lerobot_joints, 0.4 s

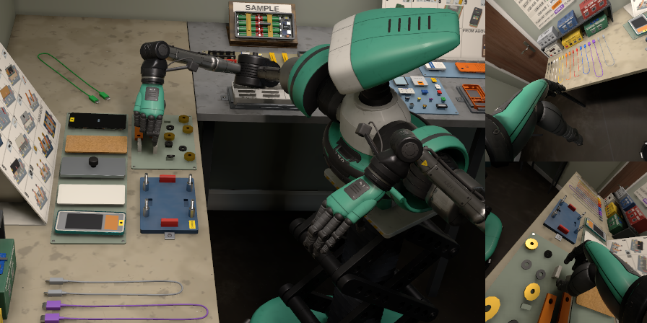R joints 19 64 13 102 97 -91 -50, 456 -385 48, 0 0 -100, 46 89 0, 23, tips 15 21 124, 15 73 126, 6 43 74, -10 40 66, -21 39 59. L joints 117 91 -61 127 95 -95 36, 399 327 258, 0 -1 -100, -100 1 0, 96, tips 15 12 123, 21 -106 124, 4 -106 125, -13 -107 122, -28 -104 102. Torso joints 173. Base. Camera 1198 1230 1247, -44 -69 -58, -88 47 10
{"right_j1.pos": 19.0, "right_j2.pos": 64.4, "right_j3.pos": 13.1, "right_j4.pos": 102.0, "right_j5.pos": 97.4, "right_j6.pos": -90.8, "right_j7.pos": -50.2, "right_grip.pos": 23, "right_thumb_x.pos": 14.6, "right_thumb_y.pos": 20.6, "right_thumb_z.pos": 124.3, "right_index_x.pos": 15.4, "right_index_y.pos": 73.0, "right_index_z.pos": 125.8, "right_middle_x.pos": 6.1, "right_middle_y.pos": 43.3, "right_middle_z.pos": 74.2, "right_ring_x.pos": -9.6, "right_ring_y.pos": 40.4, "right_ring_z.pos": 65.9, "right_little_x.pos": -21.4, "right_little_y.pos": 39.1, "right_little_z.pos": 59.1, "left_j1.pos": 116.6, "left_j2.pos": 91.0, "left_j3.pos": -60.5, "left_j4.pos": 126.7, "left_j5.pos": 95.0, "left_j6.pos": -94.5, "left_j7.pos": 36.1, "left_grip.pos": 100, "left_thumb_x.pos": 15.1, "left_thumb_y.pos": 12.0, "left_thumb_z.pos": 123.1, "left_index_x.pos": 21.1, "left_index_y.pos": -105.7, "left_index_z.pos": 124.2, "left_middle_x.pos": 4.0, "left_middle_y.pos": -106.2, "left_middle_z.pos": 125.3, "left_ring_x.pos": -12.5, "left_ring_y.pos": -106.9, "left_ring_z.pos": 121.6, "left_little_x.pos": -28.1, "left_little_y.pos": -104.4, "left_little_z.pos": 102.2, "t1.pos": 172.9, "forward.pos": 0.0, "left.pos": 0.0, "turn_left.pos": 0.0}

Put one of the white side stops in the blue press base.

{"right_j1.pos": 18.1, "right_j2.pos": 64.0, "right_j3.pos": 13.2, "right_j4.pos": 102.3, "right_j5.pos": 96.7, "right_j6.pos": -90.4, "right_j7.pos": -50.5, "right_grip.pos": 23, "right_thumb_x.pos": 14.8, "right_thumb_y.pos": 21.1, "right_thumb_z.pos": 124.3, "right_index_x.pos": 14.8, "right_index_y.pos": 72.4, "right_index_z.pos": 125.8, "right_middle_x.pos": 6.0, "right_middle_y.pos": 43.2, "right_middle_z.pos": 74.2, "right_ring_x.pos": -9.6, "right_ring_y.pos": 40.5, "right_ring_z.pos": 65.8, "right_little_x.pos": -21.1, "right_little_y.pos": 39.0, "right_little_z.pos": 59.4, "left_j1.pos": 116.6, "left_j2.pos": 91.0, "left_j3.pos": -60.5, "left_j4.pos": 126.7, "left_j5.pos": 95.0, "left_j6.pos": -94.6, "left_j7.pos": 36.2, "left_grip.pos": 100, "left_thumb_x.pos": 15.1, "left_thumb_y.pos": 12.0, "left_thumb_z.pos": 123.1, "left_index_x.pos": 21.1, "left_index_y.pos": -105.7, "left_index_z.pos": 124.2, "left_middle_x.pos": 4.0, "left_middle_y.pos": -106.2, "left_middle_z.pos": 125.3, "left_ring_x.pos": -12.5, "left_ring_y.pos": -106.9, "left_ring_z.pos": 121.6, "left_little_x.pos": -28.1, "left_little_y.pos": -104.4, "left_little_z.pos": 102.2, "t1.pos": 172.9, "forward.pos": 0.0, "left.pos": -0.1, "turn_left.pos": 0.0}
